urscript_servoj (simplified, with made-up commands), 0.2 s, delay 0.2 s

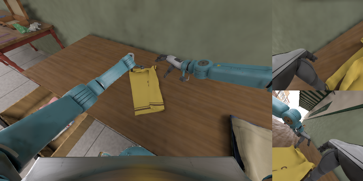R joints 94 54 -107 98 -15 -4 111, 613 -160 899, 33 44 -84, 73 44 52, 96, tips 15 -12 123, 21 104 125, 4 106 126. L joints 65 -1 -52 53 -5 -52 56, 734 33 834, 37 0 -93, -93 -2 -37, 96, tips 15 18 121, 21 -105 125, 4 -106 126. Torso joints 246. Base. Head 0 55. Camera 165 0 1289, 57 0 -82, 0 -100 0
right: servoj([1.6361, 0.9373, -1.8725, 1.7033, -0.2665, -0.0781, 1.9310])
right: rq_move(0)
right: set_thumb([0.015, -0.012, 0.123])
right: set_index([0.021, 0.104, 0.125])
right: set_middle([0.004, 0.106, 0.126])
left: servoj([1.1323, -0.0209, -0.9089, 0.9227, -0.0946, -0.9097, 0.9781])
left: rq_move(0)
left: set_thumb([0.015, 0.018, 0.121])
left: set_index([0.021, -0.105, 0.125])
left: set_middle([0.004, -0.106, 0.126])
set_torso([0.246])
set_base([0.000, 0.000, 0.0000])
set_head([-0.0013, 0.9595])

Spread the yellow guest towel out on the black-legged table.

right: servoj([1.9406, 0.8579, -2.2149, 1.8742, 0.0142, -0.3185, 1.9934])
right: set_thumb([0.015, -0.013, 0.124])
right: set_index([0.021, 0.106, 0.125])
right: set_middle([0.005, 0.106, 0.125])
left: servoj([1.1564, -0.0085, -0.9307, 0.9383, -0.0643, -0.9285, 0.9810])
left: set_thumb([0.015, 0.014, 0.122])
left: set_index([0.021, -0.106, 0.125])
left: set_middle([0.004, -0.107, 0.126])
set_base([0.000, 0.000, 0.0002])
